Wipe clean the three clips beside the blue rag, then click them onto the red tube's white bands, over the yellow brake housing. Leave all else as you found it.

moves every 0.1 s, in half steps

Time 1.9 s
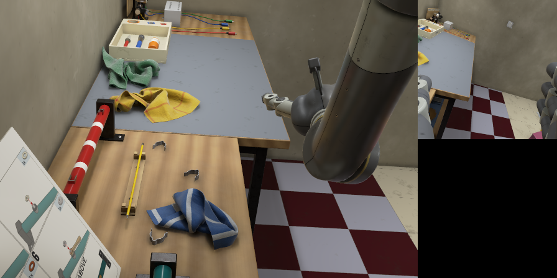C528 R560581461509508599594467494152t500408676i530590678m500590678r470590678e558487347

hold
B505500500
B517500500
B532500500
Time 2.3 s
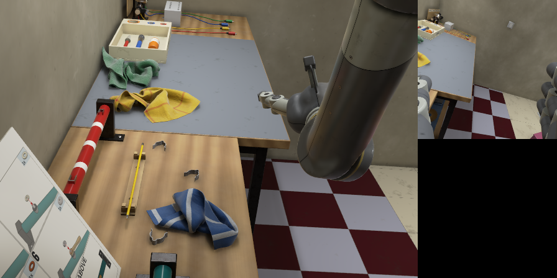C528 R556581462509508599594467495152t500408676i530590678m500590678r470590678e555487348

B545500500
B552500499
B554500499
B550500500
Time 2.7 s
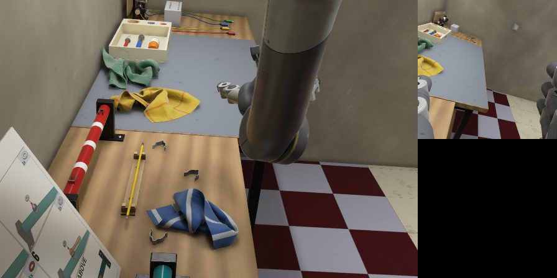C528 R535581472509508599594467494152t500408676i530590678m500590678r470590678e535487357

B542500500
B529500500
B512500500
hold
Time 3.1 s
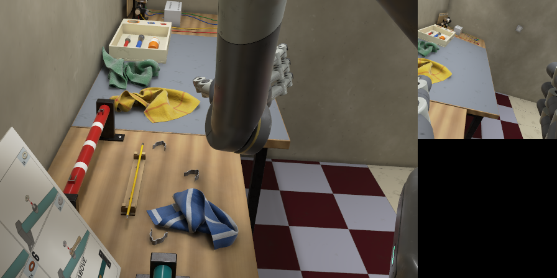C528 R525581476509508599594466494152t500408676i530590678m500590678r470590678e523488362

hold
hold
hold
hold
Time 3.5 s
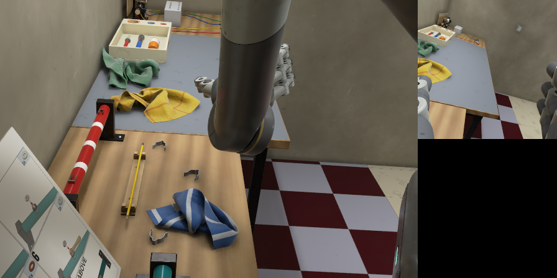C528 R526581476509508599594467494152t500408676i530590678m500590678r470590678e524487362

hold
Ri500502499r500502499
Ri500510495r500510495
Ri500520490r500520490
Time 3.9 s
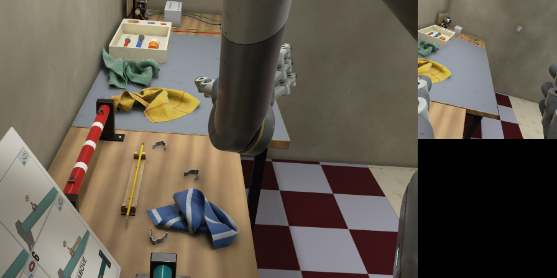C528 R526581476509508599594467494152t500408676i530596676m500590678r470596676e524487362

Ri500523487r500523487
Ri500524484r500524484
hold
Ri500509492r500509492
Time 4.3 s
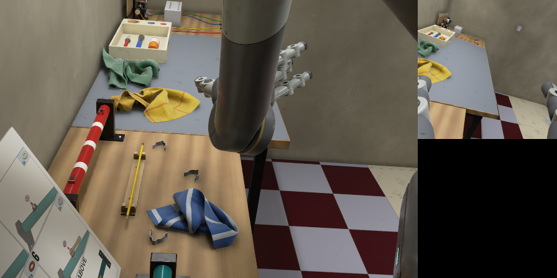C528 R526581476509508599594467494152t500407676i530622659m500590678r470622659e524487362

hold
Ri500502498r500502498
R499500498498500501500t500508500m500493500
R498502494494502502500t500512500m500488500
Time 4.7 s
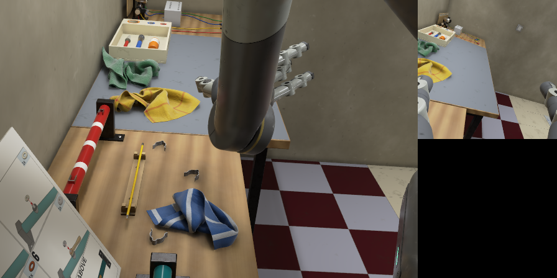C528 R526581475509509599594467494151t500412677i530625656m500586679r470625656e524487362

R498506488491502505500t500511500m500489500
R495508481491504505500t500509499m500490499
R491512474489504506500t500507499m500489499
R489516468488504507500t500507500m500489500
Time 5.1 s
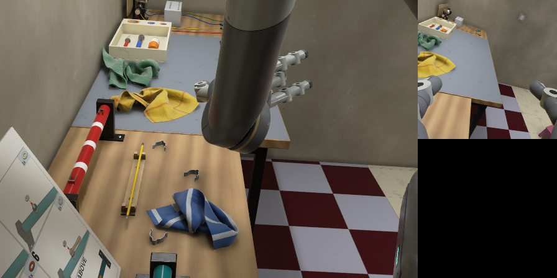C528 R524584470511517598596471494124t500423676i530625657m500570678r470625657e527483362

R489520462488504507500t500507500m500488500
R488522458488504505500t500507500m500488500
R486522455488504505500t500508500m500488500
R486522455488506505500t500508499m500488500
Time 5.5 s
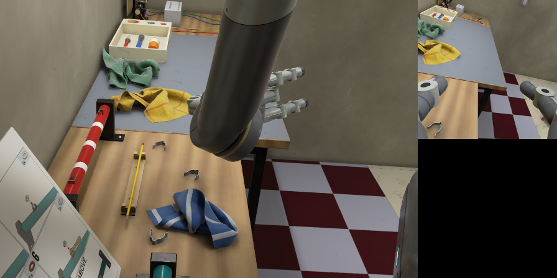C528 R521589461513526596597475494102t500432676i530625657m500556678r470625657e530480360

R486524455489506506500t500508499m500488500
R487522456488504507500t500509500m500495500
R486522457485506507500t500509500m500495500
R487522459485508507500t500510500
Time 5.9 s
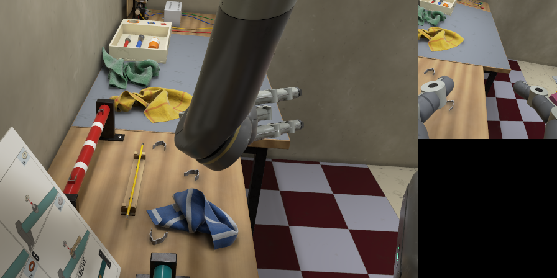C528 R518594451516535592597479491083t500441676i530625657m500548678r470625657e533479358

R487522459485506507500t500510500
R487522456487506506500t500510500
R487522456487506506500t500503500i500498502m500491499r500498502
R486524455488506505500t500502500i500500501m500499500r500500501
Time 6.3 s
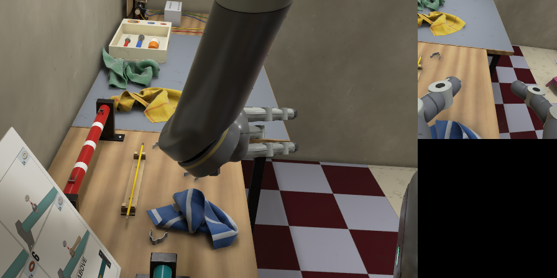C528 R515599441518545588598483489069t500450676i530624657m500542678r470624657e534477358

R486522455488506505500t500505500i500499501m500495500r500499501
R487522456488506505500t500503500i500500499m500504501r500500499
R488522461489506506500t500502500m500503500
R488520463488506505500i500504496r500504496
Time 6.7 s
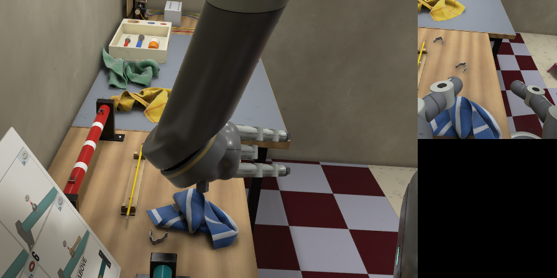C528 R513604431520552583598486486069t500452676i530620661m500544678r470620661e534477357

R489516468488506505500i500503497r500503497
R492512475488506505500i500503497r500503497
R495510481489504506500i500503497r500503497
R497506490491504505500i500503497r500503497
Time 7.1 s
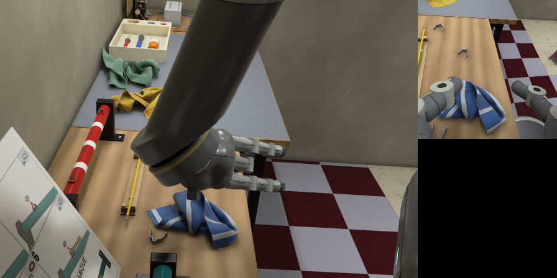C528 R511607426521559578598488483070t500452676i530619662m500545678r470619662e535476358

R499502496494504502500i500503497r500503497
R499500498
Ri500503497r500503497
Ri500503497r500503497
hold
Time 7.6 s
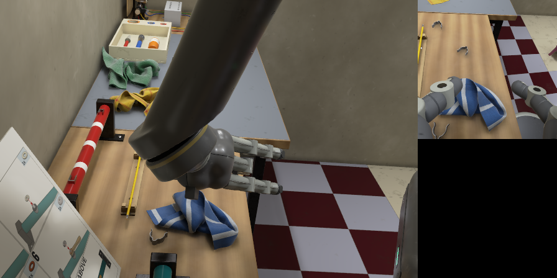C528 R511607426521561576598488482070t500452676i530616664m500545678r470616664e536476359

R500512503i500505496r500505496
R498534507i500506495r500506495
R495560509i500505496r500505496
R493584514i500505496r500505496
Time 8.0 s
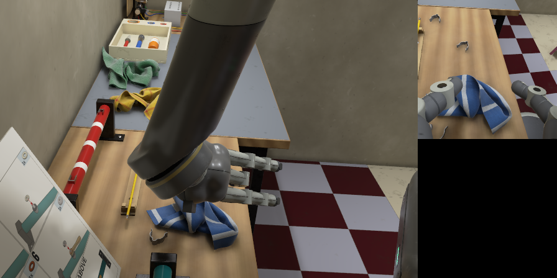C528 R510617427522561576598488482070t500452676i530619662m500545678r470619662e530481360

R493594514t500501500i500506495m500499500r500506495
R496586511t500505499i500503497m500493499r500503497
R498570507t500503500i500503497m500498500r500503497
R500556503t500504500i500501499m500495500r500501499
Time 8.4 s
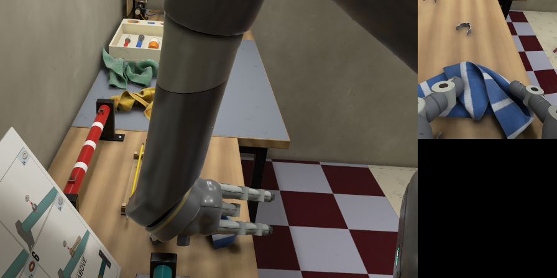C528 R509635430522560577598488482063t500455676i530624658m500542678r470624658e517496360

R500540500t500509499i500496504m500488498r500496504
R500518500t500502500i500501499m500498500r500501499
Rt500506499i500498502m500493499r500498502
Rt500510499i500496503m500489498r500496503
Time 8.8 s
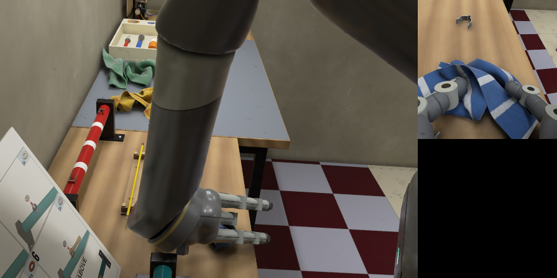C528 R509638430521561577598490482051t500460675i530623659m500534677r470623659e514501360

Rt500515497i500492506m500480495r500492506
Rt500515497i500492506m500482495r500492506
Rt500514498i500492506m500485497r500492506
Rt500511498i500492505m500490498r500492505
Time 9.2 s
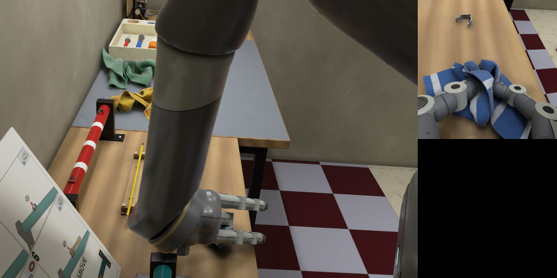C528 R509638430521561577598489482014t500476672i530612667m500513672r470612667e514501360

Rt500510499i500492505m500492499r500492505
Rt500509499i500492505m500493499r500492505
Rt500508499i500492505m500493499r500492505
Rt500506500i500492505m500495500r500492505
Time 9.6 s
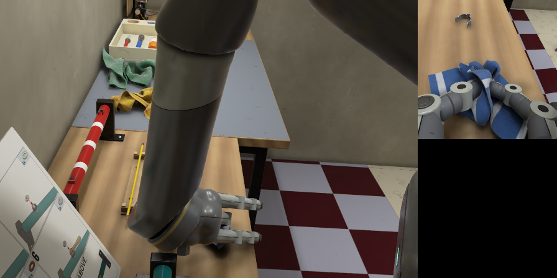C528 R509638430522561576598488482004t500482673i530602673m500509673r470604672e514501360

Rt500507499i500494503m500492498r500493504
Rt500508498m500491497
R500488500t500510497m500489496r500496502
R500464500i500497501m500488496r500496502
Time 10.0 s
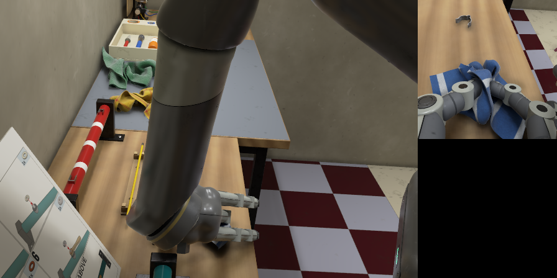C528 R509636429522561576598488482003t500483674i530597675m500509674r470600674e515500360

R500436500t500508497i500497501m500491497r500497501
R500412500t500504499i500497501m500496500r500497501
R510414500500512503500m500497500r500497501
R527436501498532507500t500505499m500494499r500497501
